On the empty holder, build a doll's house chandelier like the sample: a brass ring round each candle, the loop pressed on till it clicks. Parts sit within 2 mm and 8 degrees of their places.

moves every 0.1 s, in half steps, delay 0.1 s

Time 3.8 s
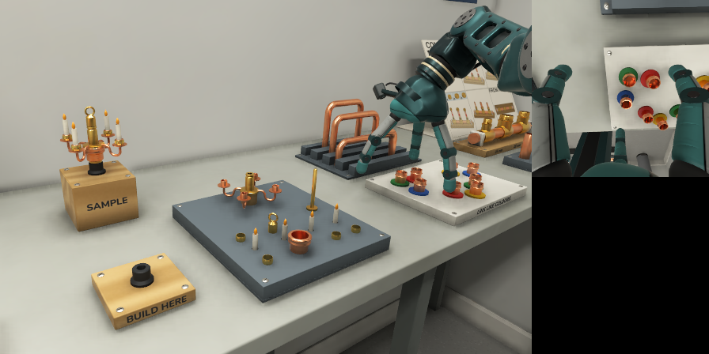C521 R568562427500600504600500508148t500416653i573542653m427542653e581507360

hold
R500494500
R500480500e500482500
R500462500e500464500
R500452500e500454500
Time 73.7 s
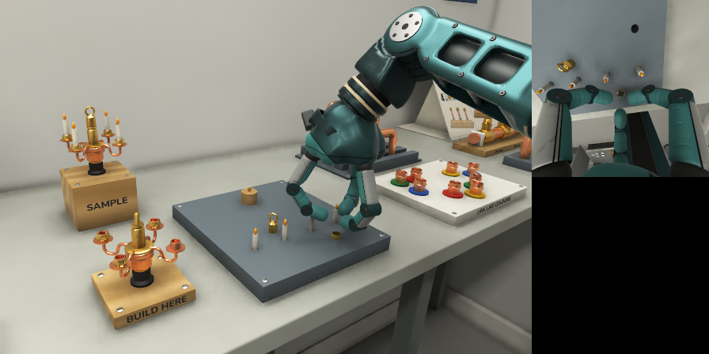C521 R529567376500600500600500493024t500479637i518510637m482510637e574513315

R500524500
R500518500
R500512500
R500508500
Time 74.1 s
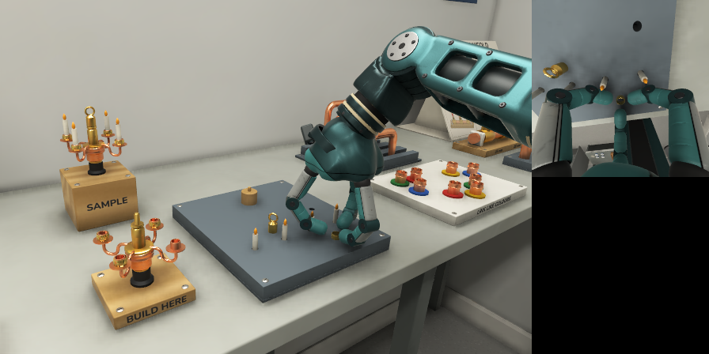C521 R529571376500600500600500493024t500479637i518510637m482510637e574513315

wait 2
R500500500
hold
Rt500504500i498499500m503498500
Rt500506500i496497500m505497500
hold
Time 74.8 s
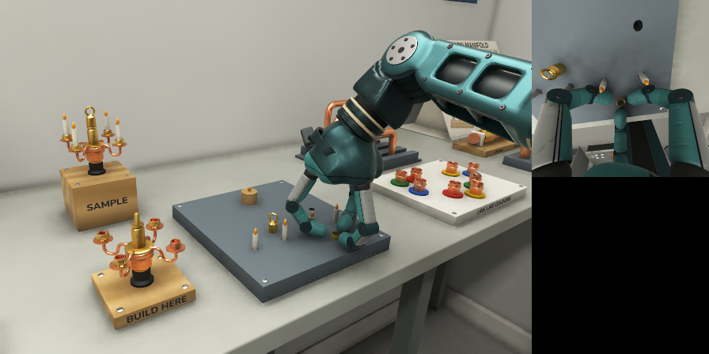C521 R529571376500600500600500493019t500483637i516509637m485509637e574513315

Rt500505500i496497500m505497499
Rt500504500i495497500m505497499
Rt500504500m505497500
Rt500500499i499499499m501499499
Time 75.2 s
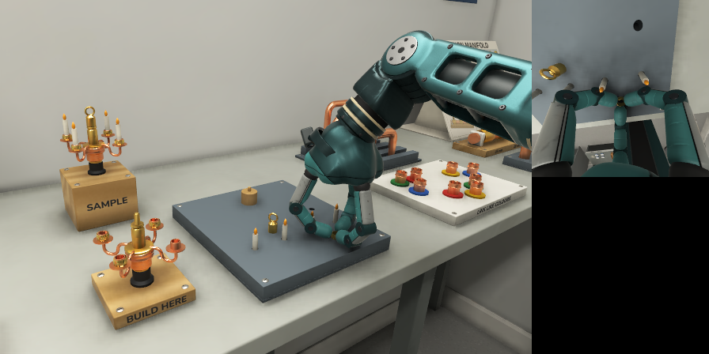C521 R529571376500600500600500493010t500487637i512507637m489506637e574513315

Rt500502498i497498497m503498497
Rt500502497i496497496m504498496
hold
hold
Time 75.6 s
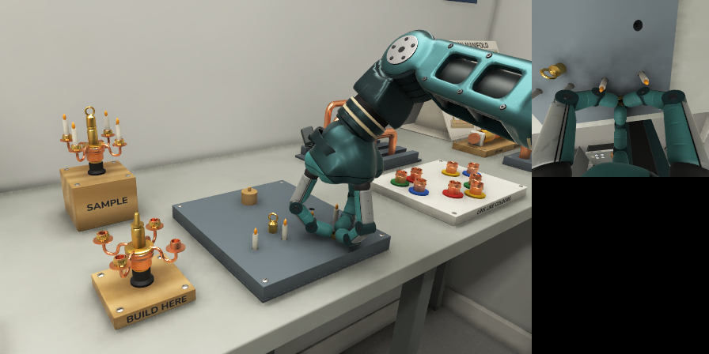C521 R529571376500600500600500493009t500487636i512507636m490506636e574513315

R500492500m503498498
R499482499
R487476494501498501500
R474474485500494500500
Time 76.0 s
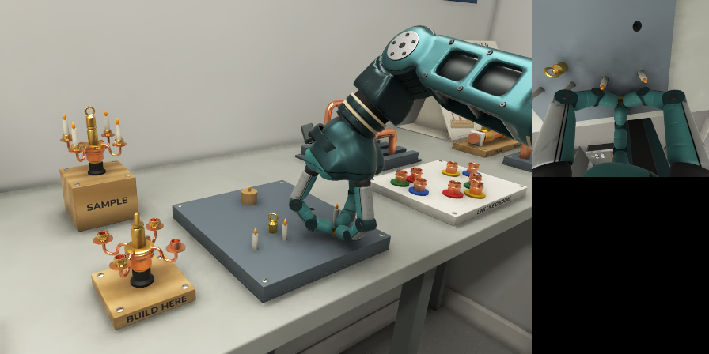C521 R528569376500600500600500493009t500487636i512507636m490506636e574513315

R457474473500484500500
R443474468500476500500
R430474459499470501500
R421474454499466501500
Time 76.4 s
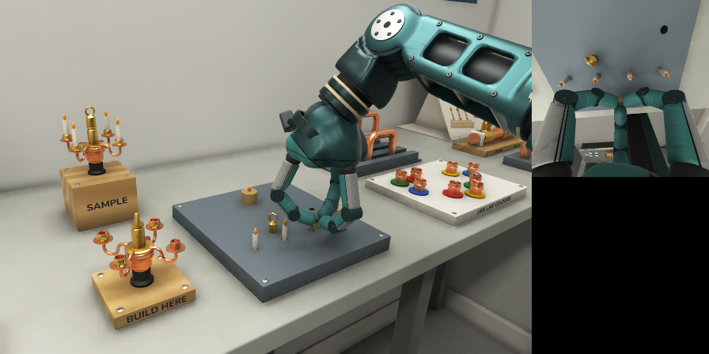C521 R518563370500600501600500507009t500487636i512507636m490506636e572512317

R416474453500464500500
R415476451500464500500
R416480450499464501500
R419484452497466500500
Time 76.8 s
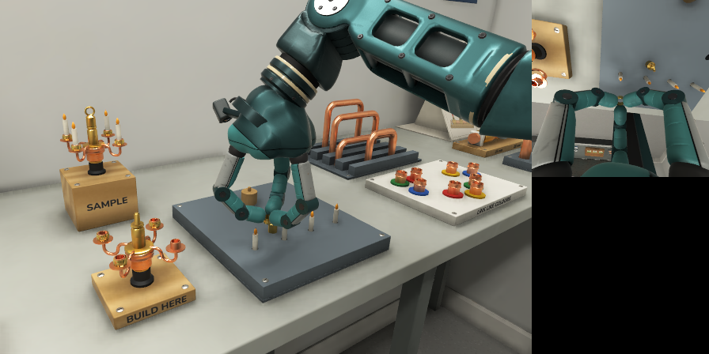C521 R499558358500600501594499535009t500487636i512507636m490506636e564511321

R425486458499468501500
R434488463499472501500
R448494468499478501500
R457496476500484500500
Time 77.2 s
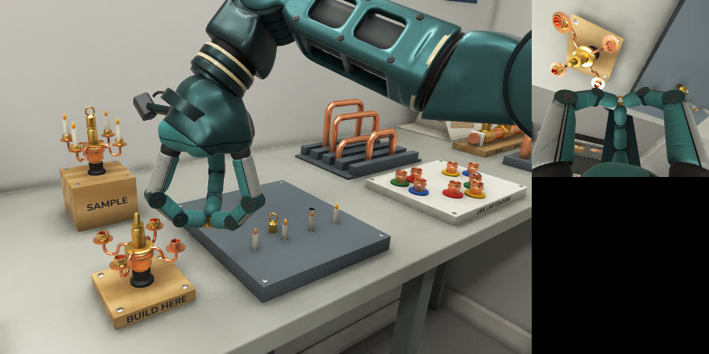C521 R486556351500600500585500552009t500487636i512507636m490506636e554508324

R471498482500490500500
R481498488
R491500495i497497497m502498498
Ri497497497m502498498
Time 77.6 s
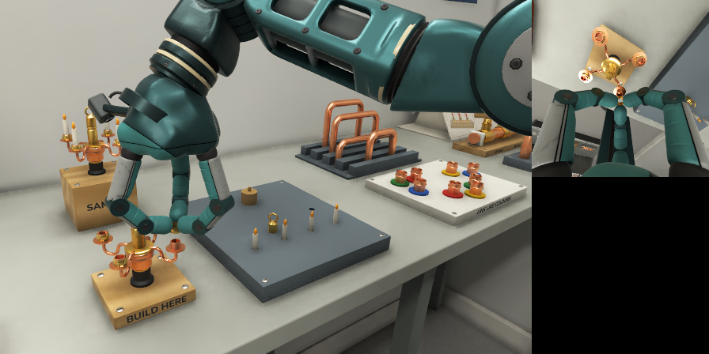C521 R480555347500600500582499558009t500487636i512507636m490506636e550507324

Ri497497497m502498498
Ri497497497m502498498
R500500500i497497498m502498499
Ri497497498m502498499
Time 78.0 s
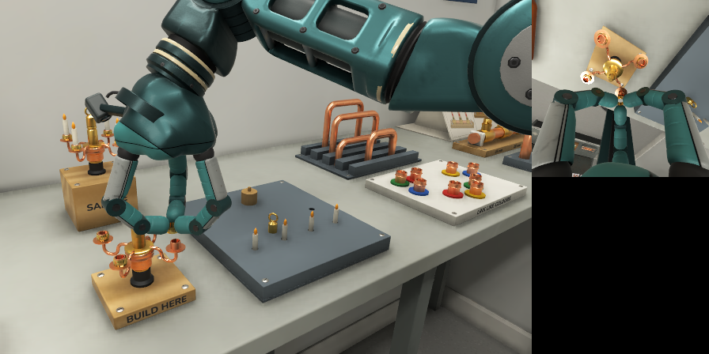C521 R480555347500600500582500557009t500487636i512507636m490506636e550507324

Ri497497498m502498499
R503504500i497497497m502497498
R504510501i497496497m502497498
R504512501i497496497m502497498
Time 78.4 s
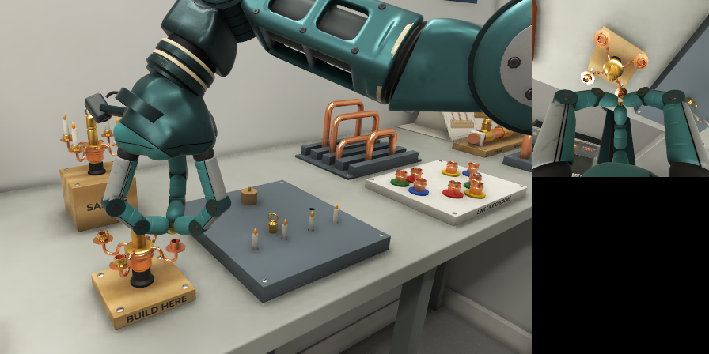C521 R480556347500600500582500557009t500487636i512507636m490506636e551507324

R500510500i497496497m502497498
R500508500i497496497m502497498
R500506500i497496497m502497498
R500506500i497496497m502497498
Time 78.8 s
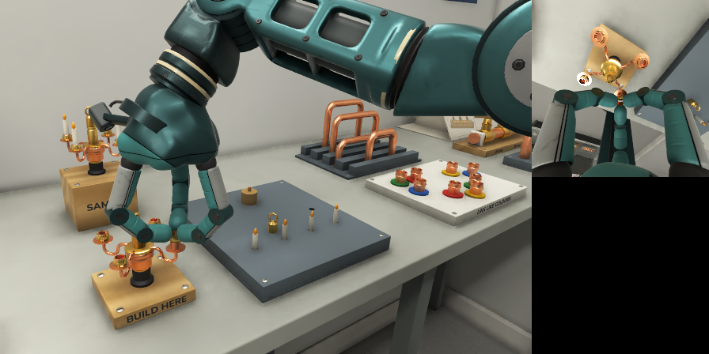C521 R480558347500600500582500557009t500487636i512507636m490506636e551507324

R500508500i497496497m502497498
R500508500i497496497m502497498
R500508500i497496497m502497498
Rt500503499i497496497m502497498
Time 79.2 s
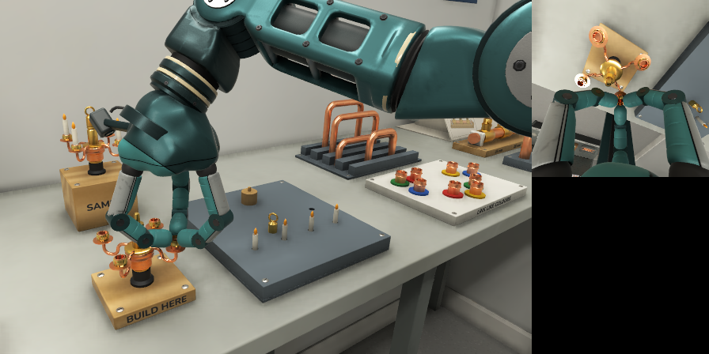C521 R480560347500600500582500557009t500487636i512507636m490506636e551507324

R500504500i497496497m502497498
Ri497496497m502497498
Ri497496497m502497498
Ri497496497m502497498
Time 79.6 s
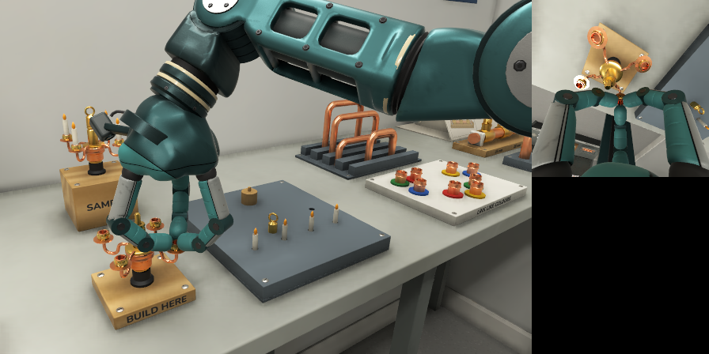C521 R480560347500600500582500557009t500487636i512507636m490506636e551507324

Ri498496498m502497498
Ri498496498m502497498
Ri498496498m502497498
Ri498497498m502498498
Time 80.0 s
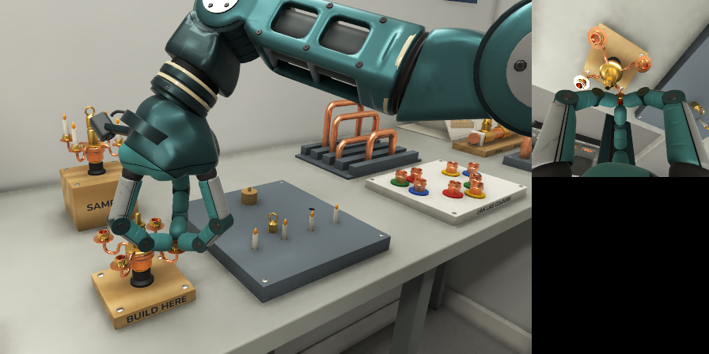C521 R480560347500600500582500557009t500487636i512507636m489506636e551507324

Rt500501499i499499499m501499499
Rt500499500i501500500m499500500
Rt500498500i501501500m499501500
Rt500497500i502501500m498501500
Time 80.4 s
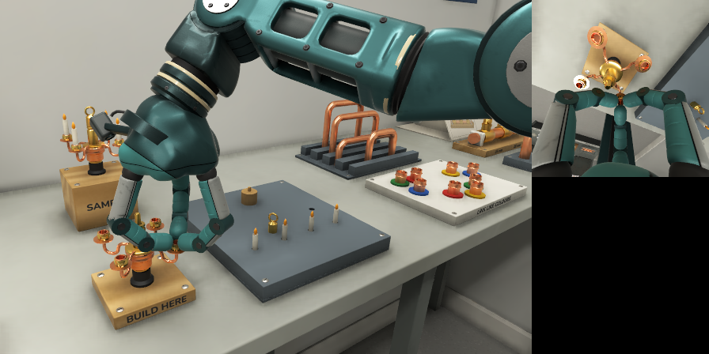C521 R480560347500600500582500557009t500487636i512507636m489506636e551507324

Rt500497500i503502500m497502500
Rt500497500m496502500
hold
hold
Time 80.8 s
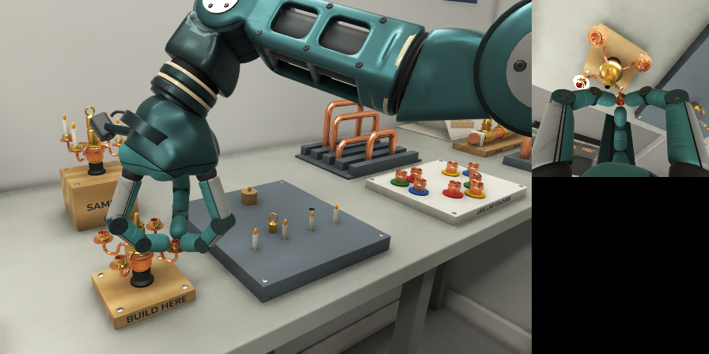C521 R480560347500600500582500557017t500483636i515508636m486508636e551507324

R500498500
R500496500
R501488501
R504482504
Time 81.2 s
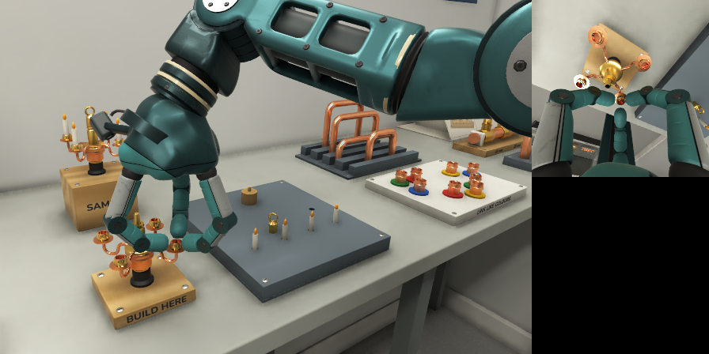C521 R481559347500600500582500558018t500483636i515509636m485509636e551507324

R516486515
R531496528
R546506541
R555512549
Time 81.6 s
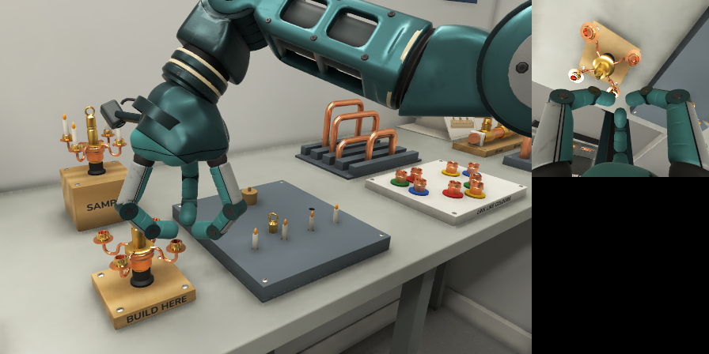C521 R486558353500600500582500557018t500483636i515509636m485509636e554508325

R556516552
R553516549
R545512540500500500500
R536508532
